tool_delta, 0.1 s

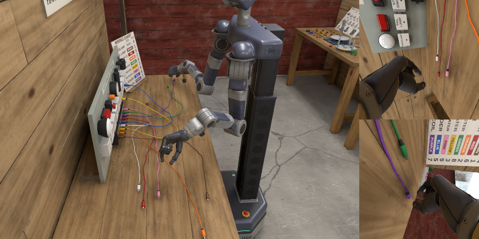R -42 872 2077, 4 64 76, -100 -1 6, 12, tips 15 27 124, 15 67 125, 6 43 74, -10 40 66, -21 39 60. L -52 762 925, -29 64 -71, 93 0 -38, 12, tips 15 -27 125, 15 -66 125, 6 -44 75, -10 -40 66, -21 -40 59. Base. Camera 1733, 0 52 85, 100 0 0

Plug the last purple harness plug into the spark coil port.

R512500509500500500500t500500500i500500500m500500500r500500500l499500499 L500500500500500500499t500500500i500500500m500500500r500500500l500500500
